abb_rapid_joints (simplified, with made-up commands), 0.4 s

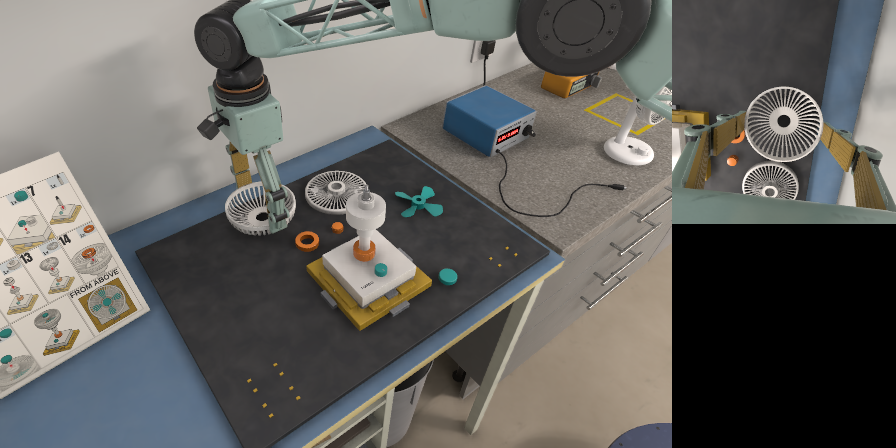R joints 59 64 44 0 72 122, 577 -915 64, 1 0 -100, -3 -100 0, 138. Torso joints 53. Camera 850 -235 689, -40 -60 -69, -82 57 -2
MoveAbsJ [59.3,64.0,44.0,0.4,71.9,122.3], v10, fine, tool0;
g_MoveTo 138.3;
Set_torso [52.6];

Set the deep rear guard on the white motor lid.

MoveAbsJ [56.8,55.8,55.3,0.3,68.9,124.8], v300, fine, tool0;
g_MoveTo 134.3;
